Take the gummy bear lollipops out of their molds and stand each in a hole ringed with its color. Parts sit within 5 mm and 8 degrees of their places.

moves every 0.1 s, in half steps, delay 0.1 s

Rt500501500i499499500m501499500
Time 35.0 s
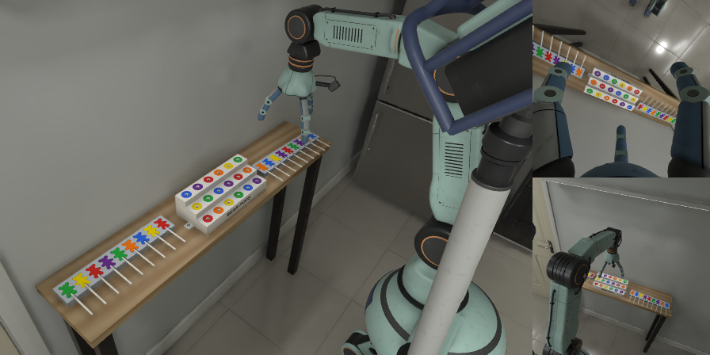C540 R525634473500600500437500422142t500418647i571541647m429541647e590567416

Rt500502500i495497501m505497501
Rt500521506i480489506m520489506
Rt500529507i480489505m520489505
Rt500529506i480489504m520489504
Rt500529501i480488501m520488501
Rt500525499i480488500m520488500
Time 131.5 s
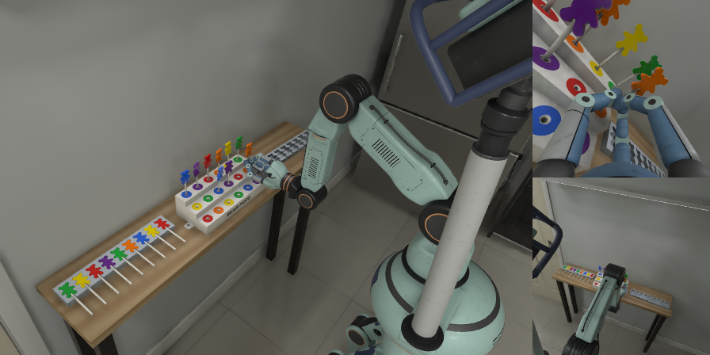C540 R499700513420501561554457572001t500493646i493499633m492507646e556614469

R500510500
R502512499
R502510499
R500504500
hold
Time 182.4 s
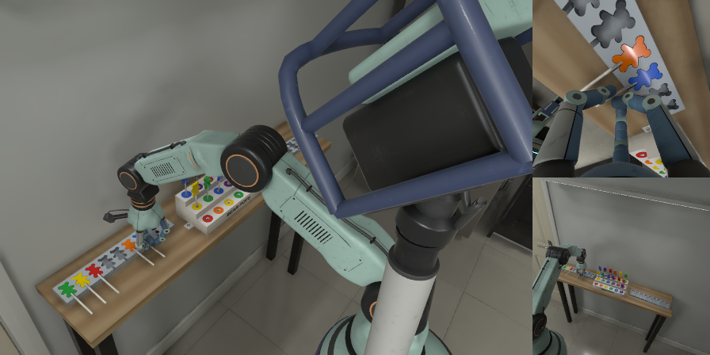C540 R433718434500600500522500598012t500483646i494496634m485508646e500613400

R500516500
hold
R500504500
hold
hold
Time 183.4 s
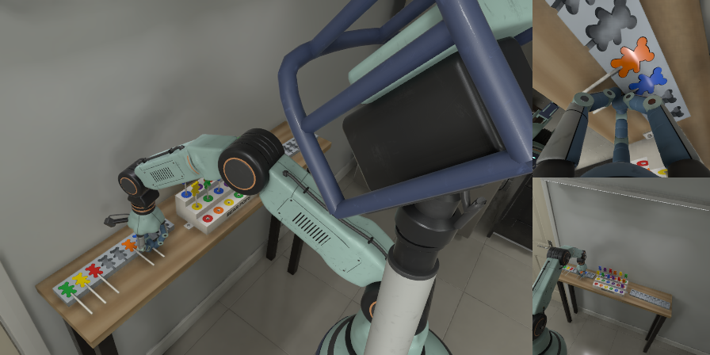C540 R433720434500600500522500598002t500491646i493498634m490507646e499614400

Rt500513493
Rm511492492
hold
Rm510491492
hold
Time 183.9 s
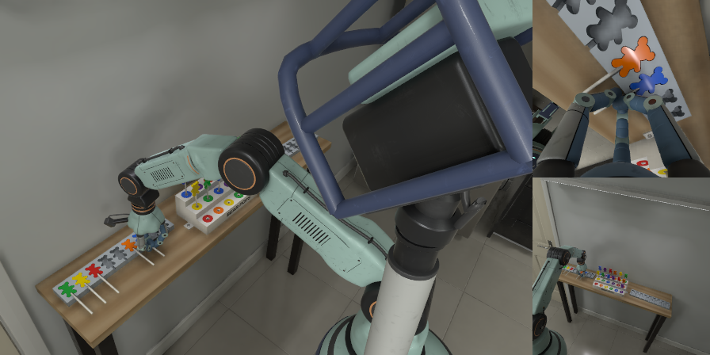C540 R432720434500600500522500598001t500493646i493499633m492507646e499614400

Rm510490493
hold
R500498500
R500492500498502501500
R500482500
R501468502
R506454501501498502500
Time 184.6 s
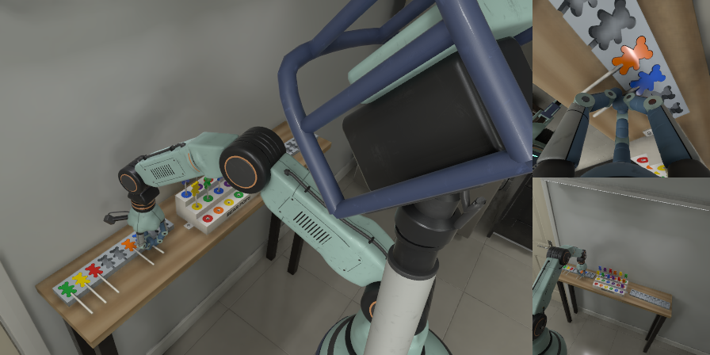C540 R432718434500600500523500597001t500493646i493499633m492507646e500613400

R524438508513496513500
R547422518525492525500
R574416527532490532500
R589422536534492535500
R594430545534494540500
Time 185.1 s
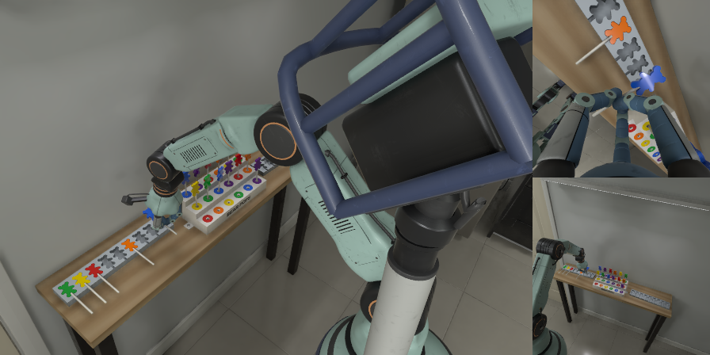C540 R444699440479596518518486597001t500493646i493499633m492507646e515591395

R593440550534494540500
R580458549530496533500
R569472549528498530500
R565480554526498531500
R575488571528498537500
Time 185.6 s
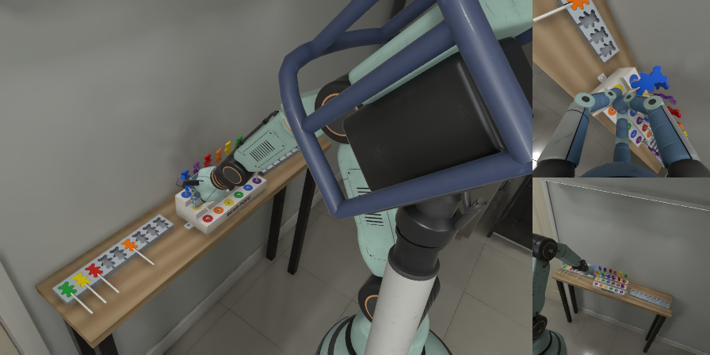C540 R466685455447573543524464590001t500493646i493499633m492507646e540573390

R584500584530500540500
R584516592529502543500
R579528597528502544500
R577540596526502545500
R575548592524502546500
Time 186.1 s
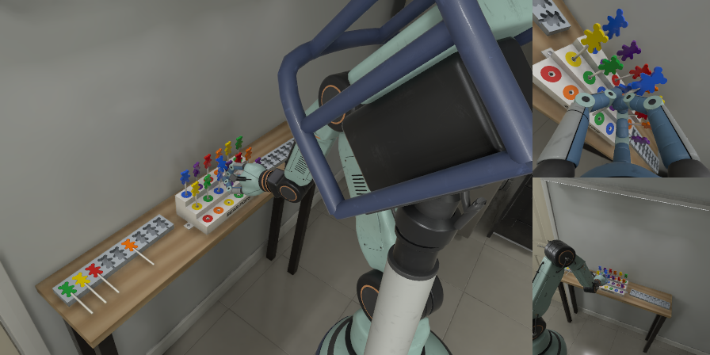C540 R487689480425534557540455580001t500493646i493498633m492507646e543586416

R565552582524502542500
R554550570522502536500
R536540550517500527500
R523532533513500518500
R510516515
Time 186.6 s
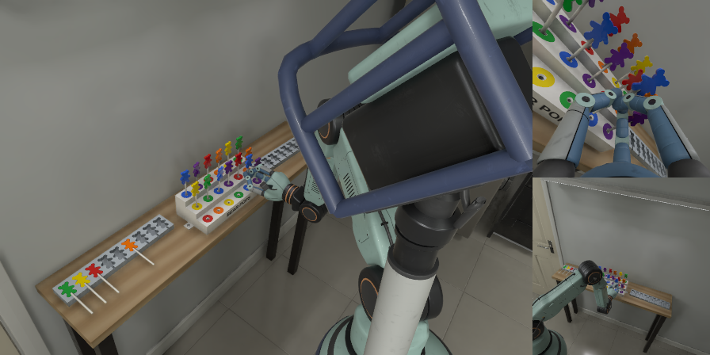C540 R500699497420501560553456573001t500493646i493498633m492507646e549614440

hold
R498500501
hold
R500502500
R498506501502500499500
R497510502
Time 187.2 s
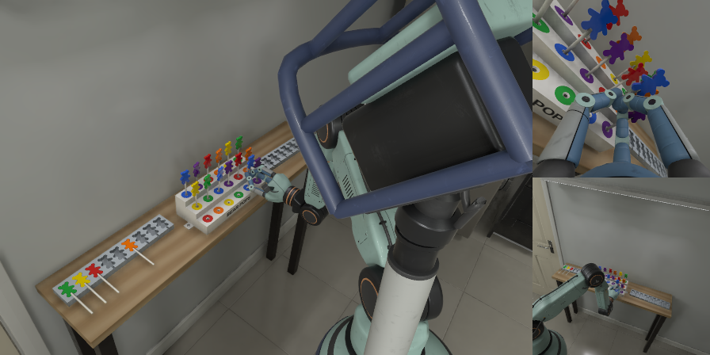C540 R500700497420500560554456572001t500493646i493498633m492507646e549615441

R497510502502500499500
R498510501
R500512500
R500512500
R500512500
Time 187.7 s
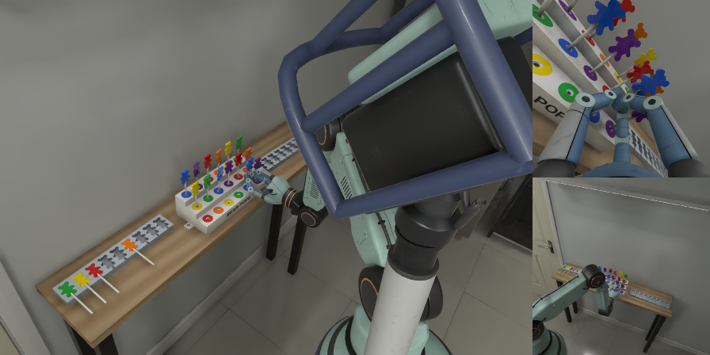C540 R500703498420500560553455571001t500493646i493498633m492507646e549618442

R500512500
R500510500
R500510500
R500512500
R500512500
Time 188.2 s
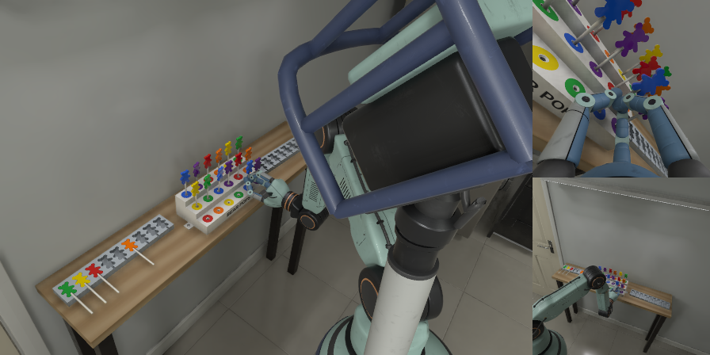C540 R500706498420500560553455571001t500493646i493498633m492507646e548621444

R500512500
R500510500
R500506500
hold
hold
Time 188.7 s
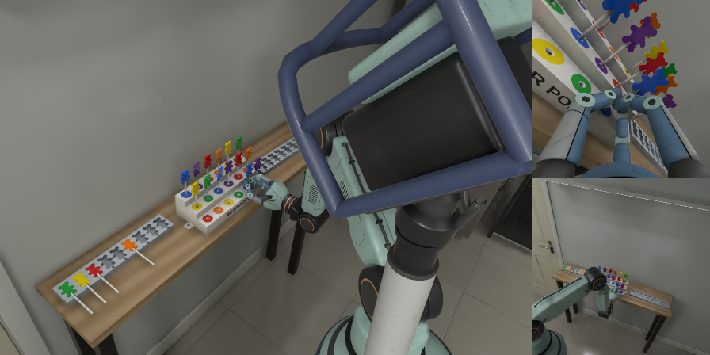C540 R500709497420500560553455571001t500493646i493498633m492507646e548623444

Rt500508495m506493495
Rt500491499m494504500
hold
Rt500491498m494504499
Rt500495500m494503500
Rt500499502i502500501m498501501
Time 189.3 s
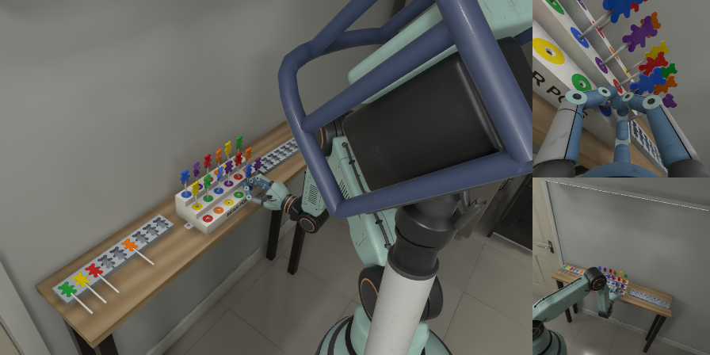C540 R500709498420500560553455571011t500483644i493496633m487510645e548623444

Rt500502502i502501501m500499501
Ri503501501
Ri503501502m501499500
Ri502501502
Ri501501502
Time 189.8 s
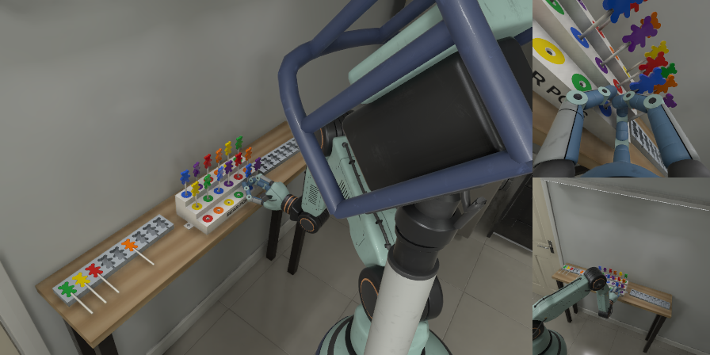C540 R500709497420500560553455571010t500485646i495497634m486510646e548623444

Ri500501502
Ri499501501
R500500500499500498500i498500501
R505498497497500495500i498500500
R512496490495500492500
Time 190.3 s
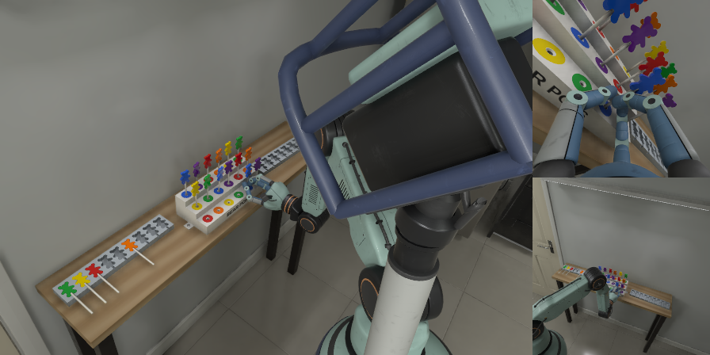C540 R500709497420501560553455572011t500485646i494497634m486510646e548623444

R523490483488500484500i500500499
R523486473482500478500t500499500i501500499m500499500
R496486455480498475500t500498501m499499501
R458490437477496474500
R428494423477492474500
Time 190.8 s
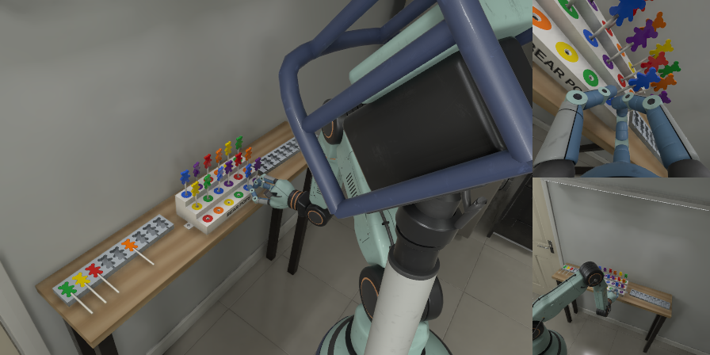C540 R502706489422524558545456578012t500484646i494497634m485510646e548604434

R414496415478488476500m500499500
R410498413480486475500
R407500412480486472500
R405502413483486468500
R406504415481488467500
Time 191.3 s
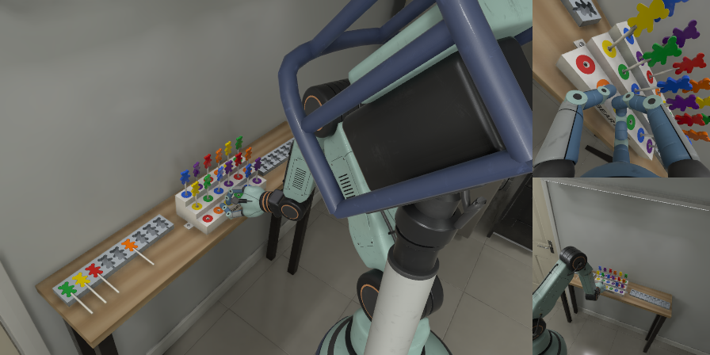C540 R481707468425549544528463589012t500483647i494497634m485509647e536592418

R407504416482492464500
R406504415481496462500
R407506416480500461500
R406508418481504458500
R404508414480510456500
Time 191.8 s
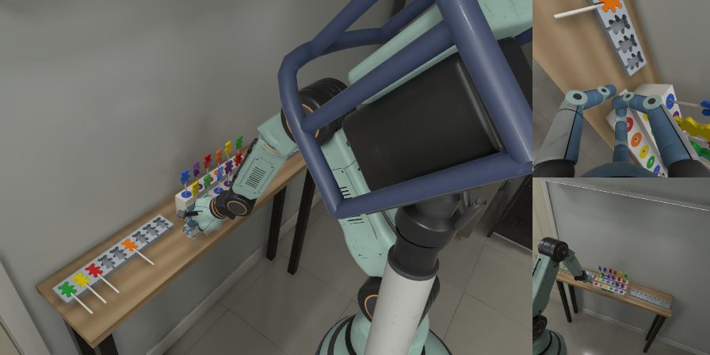C540 R456709444444578529512472595012t500483647i494497634m485509647e525585398

R405508413479512459500
R404510411480514461500
R405508413479514463500
R405508413479514466500
R406506415480514472500
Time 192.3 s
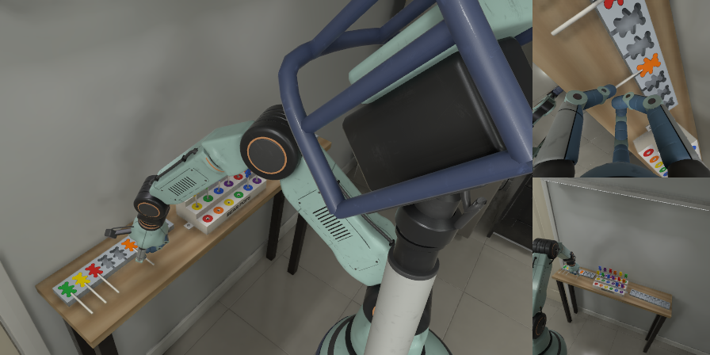C540 R431711420481597517515486598012t500483647i494497634m485509647e507596387

R405506416483512477500
R406506418485508483500
R415508426487504491500
R428508439492502498500
R446512456494500501500
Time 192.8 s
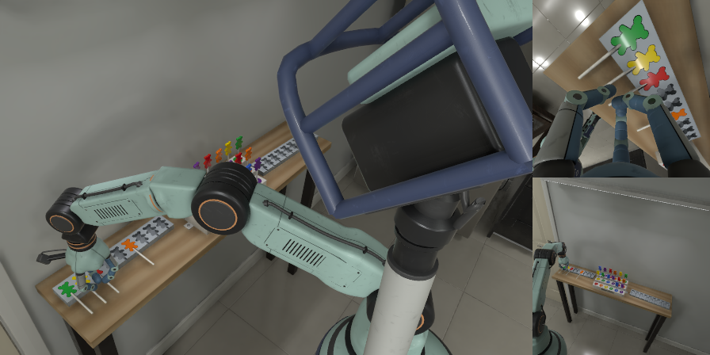C540 R405713394502600502522497598012t500483647i494497634m485509647e485628378

R464514468
R482508486498500504500
hold
hold
hold
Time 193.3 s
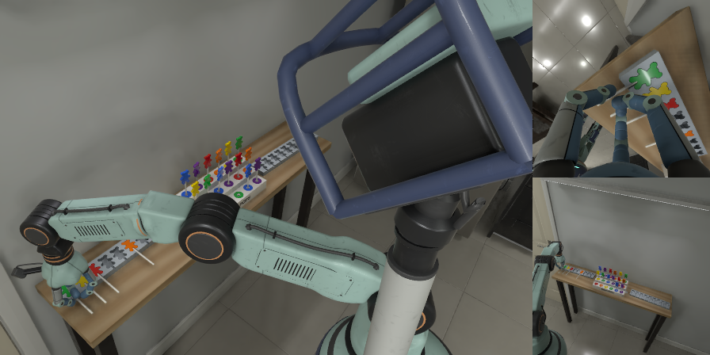C540 R399715389500600500522500598012t500483647i494497634m485509647e483636376

R498514501
R498526504
R499526503
R498516501
hold
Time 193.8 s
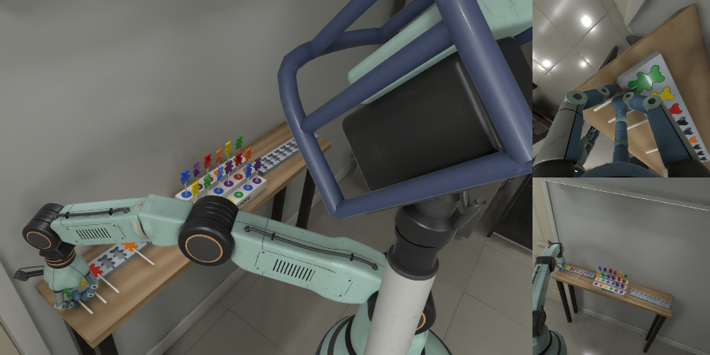C540 R398719389500600500522500598012t500483647i494497634m485509647e482638376

R500502500
R500500500
hold
Rt500510499m507496500
Rt500515496m510494496
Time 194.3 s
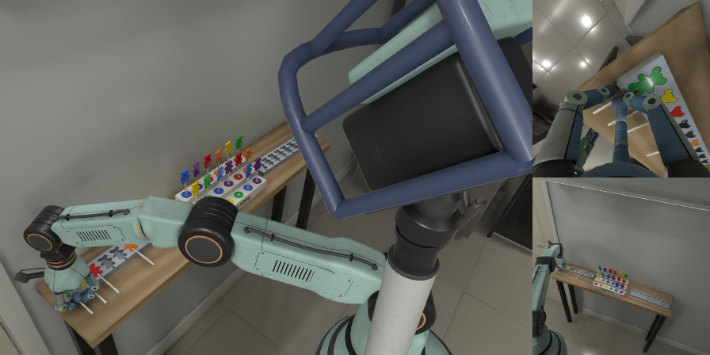C540 R398720389500600500522500598012t500483647i494497634m485509647e482639376

Rt500514496m511494496
Rm512493494
Rt500512494m512492493
Rt500513493
hold
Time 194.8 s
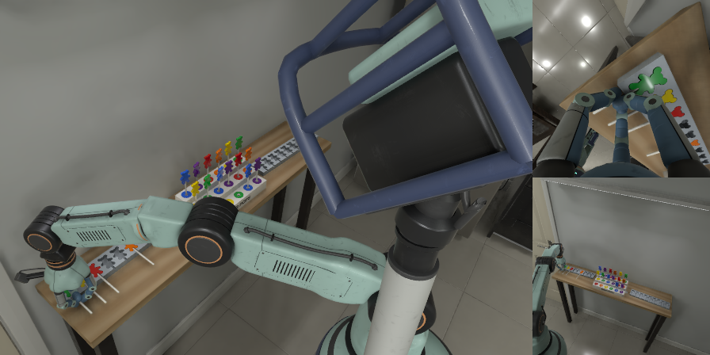C540 R398720389500600500522500598001t500492646i493498633m491507646e482639376

hold
Rm510491493
hold
hold
R500492500
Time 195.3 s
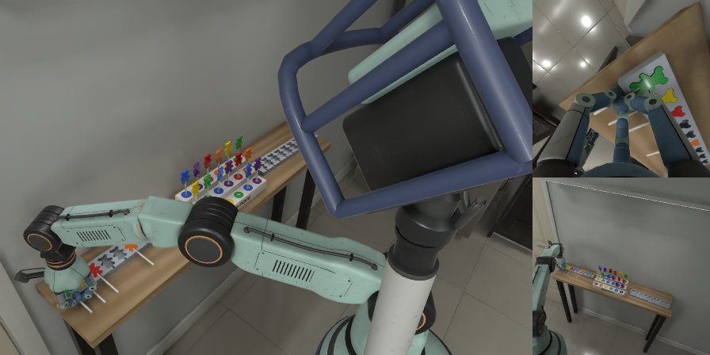C540 R398720389500600500522500598001t500493646i493499633m492507646e482639376

R500482500
R500470500
R504460502503498501500
R518460514506494506500
R538470526509490514500
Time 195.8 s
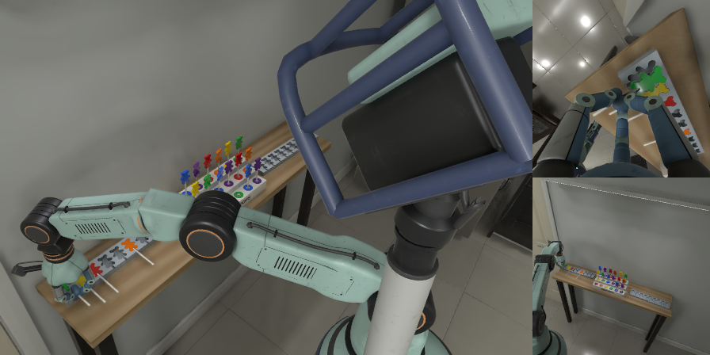C540 R400712390498600502520499598001t500493646i493499633m492507646e484629377

R549472533511488517500
R564476545514486522500
R581482558515484528500
R595486565517484534500
R604488572518484540500
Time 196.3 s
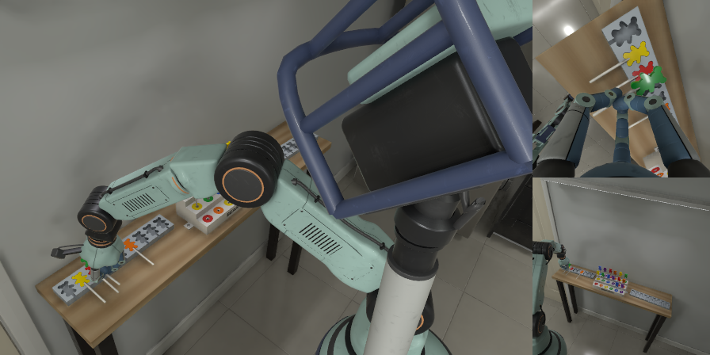C540 R415707403476596512510491599001t500493646i493499633m492507646e498602380

R600488569518486540500
R587490559514488538500
R575492555514492534500
R573492560514494534500
R585488574517498539500
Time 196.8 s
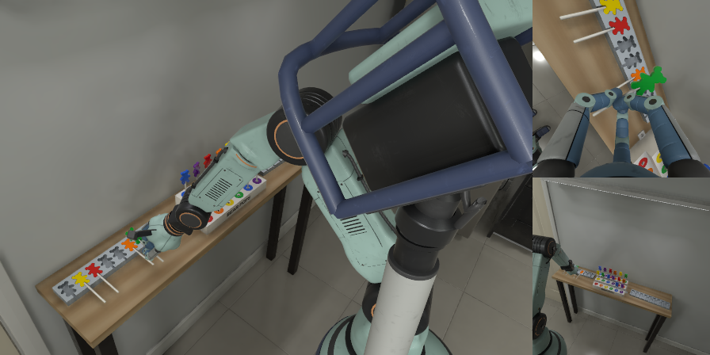C540 R440703422440577522505477597001t500493646i493499633m492507646e521583389

R594484582519502545500
R596484589520506547500
R590488590519510545500
R588490596519514542500
R588492598521516541500
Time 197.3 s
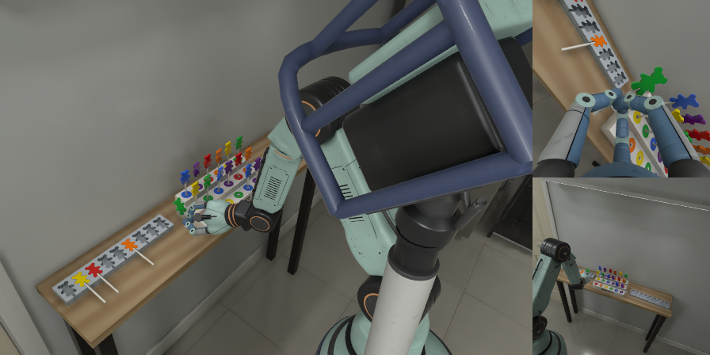C540 R461699444418546534520467592001t500493646i493499633m492507646e528585402

R584496601522518538500
R578500602520518532500
R575506604521518527500
R571510602521518522500
R562512591518516517500
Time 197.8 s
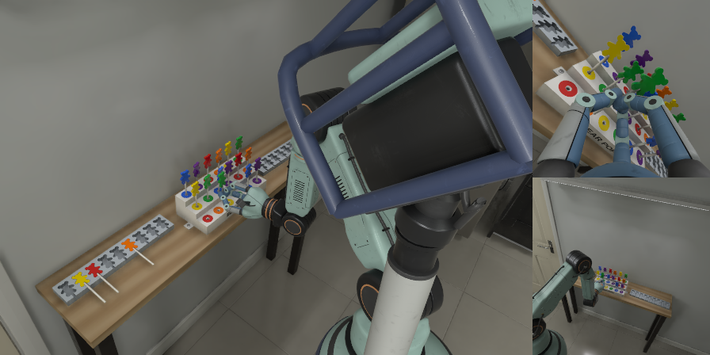C540 R485697474416510554546459579001t500493646i493499633m492507646e537605430

R547514575515514512500
R531516556511510507500
R517514534507506503500
R507506515
hold
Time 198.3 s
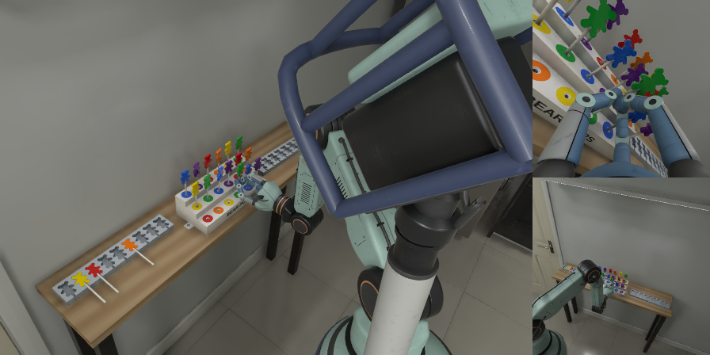C540 R493700488420500560554456572001t500493646i493499633m492507646e542614438

hold
hold
hold
hold
R501504502498500501500
R499508503
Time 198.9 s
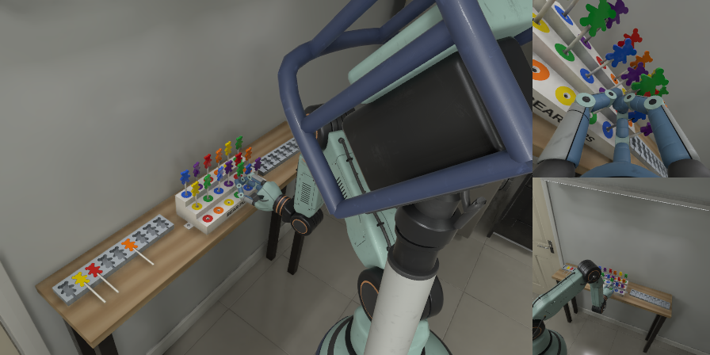C540 R493700488420500560554456572001t500493646i493499633m492507646e542615438

R498510501
R500510500
R500512500
R500512500
R500512500
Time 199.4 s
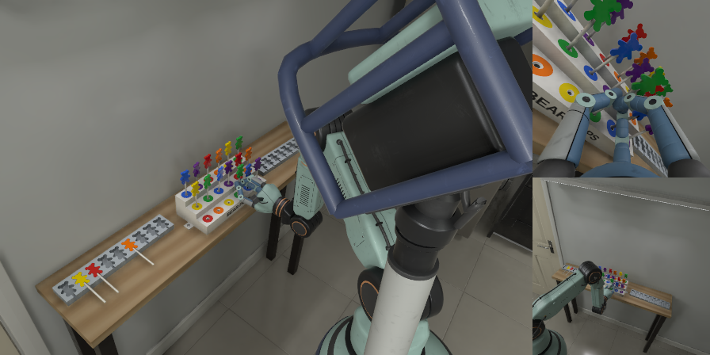C540 R492703488420500560554457572001t500493646i493499633m492507646e541617439

R500512500
R500512500
R500512500
R500512500
R500510500
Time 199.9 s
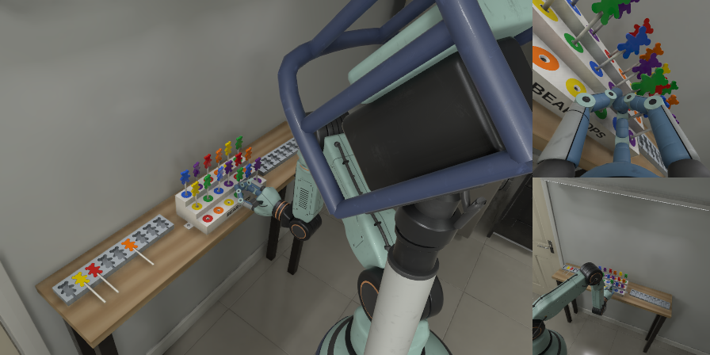C540 R492707488420500560554457572001t500493646i493499633m492507646e541621441

R500510500
R502510499
hold
hold
hold
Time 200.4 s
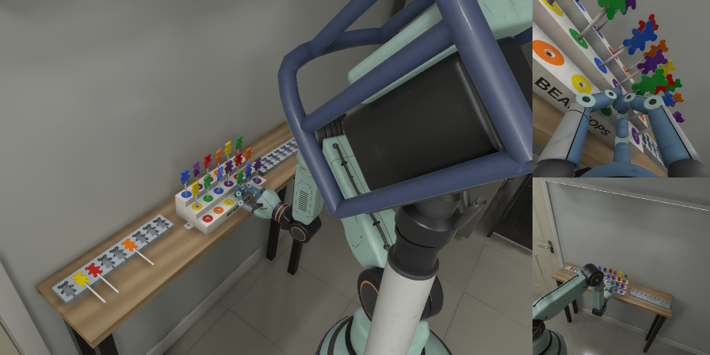C540 R493708488420500560554457572001t500493646i493499633m492507646e541622441

Rt500491499m493504500
Rt500492499
Rt500491498m494504499
Rt500493501m495502501
Rt500497502m499499501
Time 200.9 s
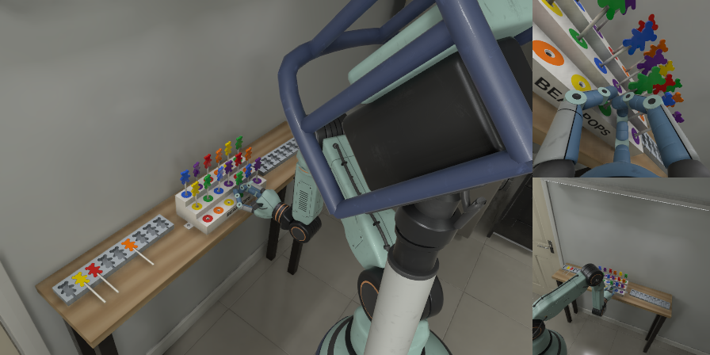C540 R493708488420500560554457572012t500483644i494497633m485511645e541622441

hold
Rt500501501
hold
Rm500499500
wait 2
R505498497498500497500
R512496490492500491500
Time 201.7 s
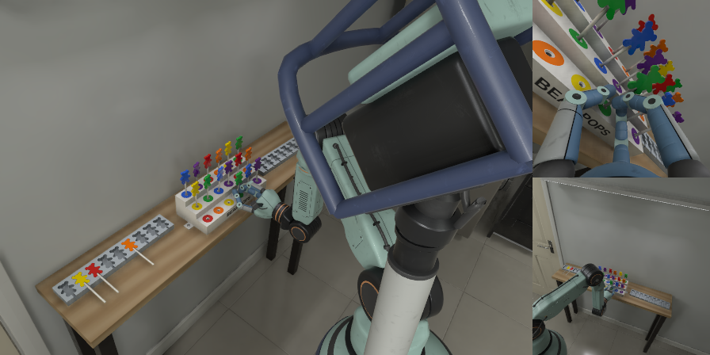C540 R493708488420500560554457572012t500483646i494497633m485509646e541621441

R522490482488500484500
R523486473483498477500
R497486457479496473500
R461488442476494473500
R432494429479490473500
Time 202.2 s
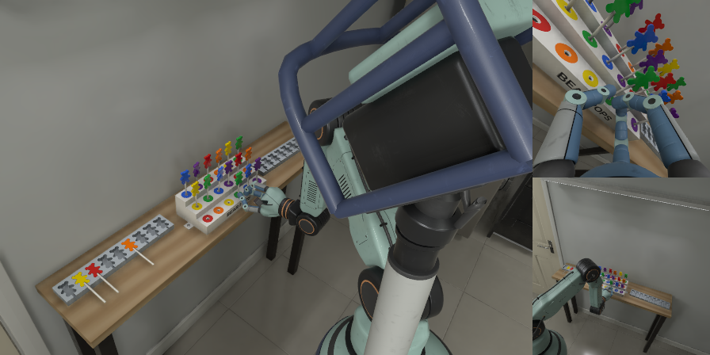C540 R496706481421520558547458578012t500483646i494497633m485509646e543608435

R416498423481486474500
R412500420480484472500
R410502420479486471500
R411504422481488467500
R409506423479492463500
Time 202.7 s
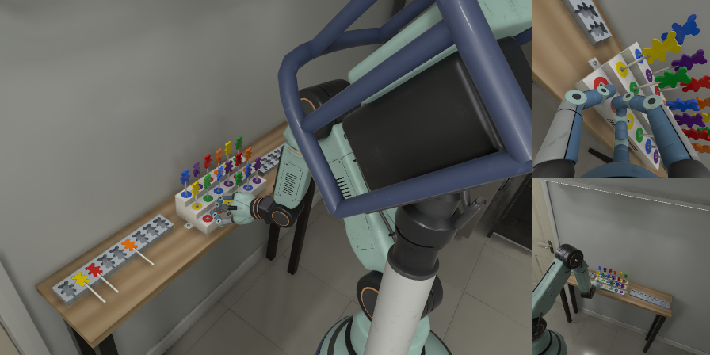C540 R472707458426553541525465590012t500483646i494497633m485509646e530589410

R407506424476496458500
R407508424477500456500
R407508424477504456500
R406508422474508455500
R409508423474510455500
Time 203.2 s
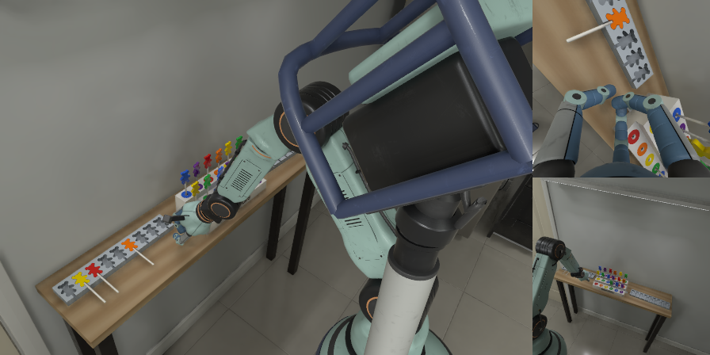C540 R450709438449581528513475596012t500483646i494497633m485509646e522586395

R408510421475512457500
R410510420478514462500
R409508423479514466500
R406506422479512471500
R410506424483508477500
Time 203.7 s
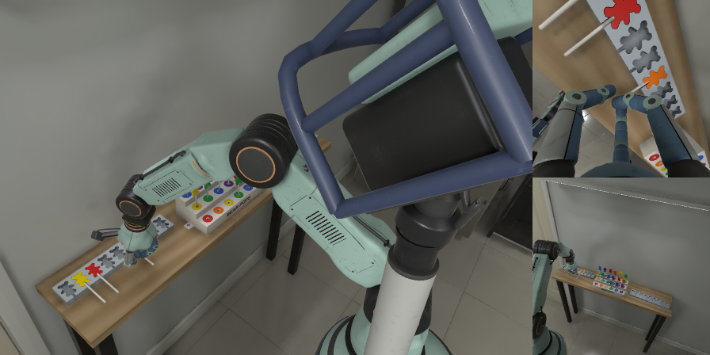C540 R426712416486598512519491598012t500483646i494497633m485509646e502601387

R416508430486504485500
R431508442490502492500
R447512457493500497500
R464514473
R483508487498500501500
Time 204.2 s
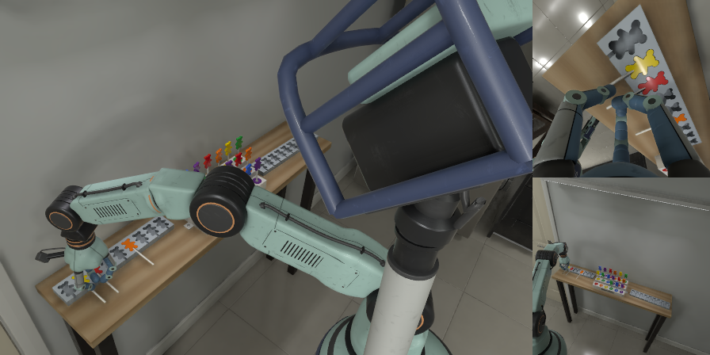C540 R406714398501600501522499598012t500483646i494497633m485509646e487625381

hold
hold
hold
R498512501
R497524502500502500500
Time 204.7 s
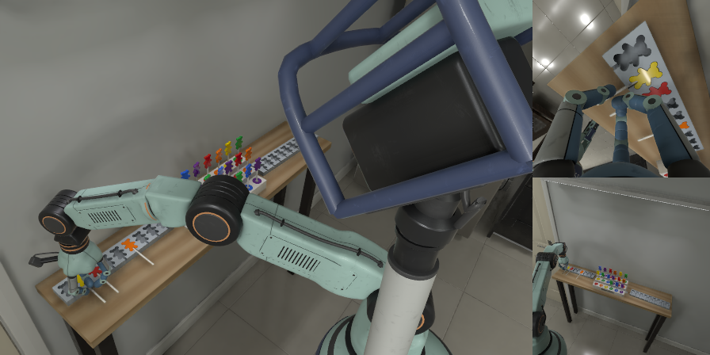C540 R404715396500600500522500598012t500483646i494497633m485509646e486628380

R498526504
R499518503
R500508500
hold
hold
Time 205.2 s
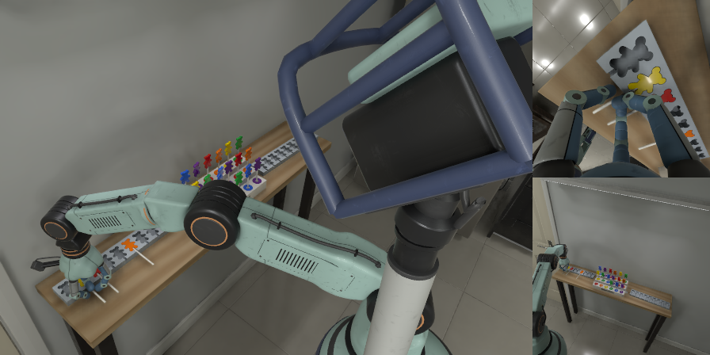C540 R404720397500600500523500597012t500483646i494497633m485509646e485632381

hold
Rt500514497m510494497
hold
Rt500513496m510494496
Rt500509497m511493495
Rt500511495
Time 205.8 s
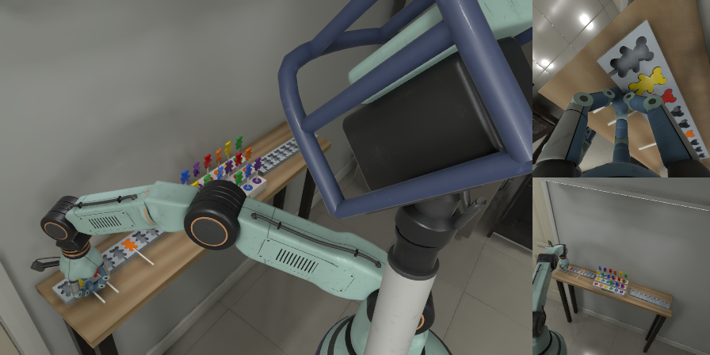C540 R404720397500600500523500597002t500491646i494498634m491507646e485632381

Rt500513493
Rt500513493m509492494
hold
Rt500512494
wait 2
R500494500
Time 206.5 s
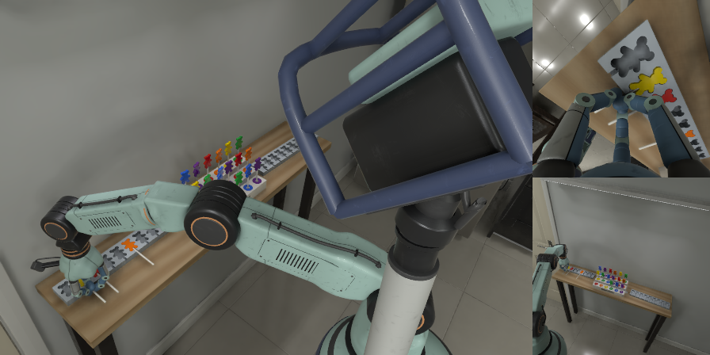C540 R404720397500600500523500597001t500493646i493499633m492507646e485632381

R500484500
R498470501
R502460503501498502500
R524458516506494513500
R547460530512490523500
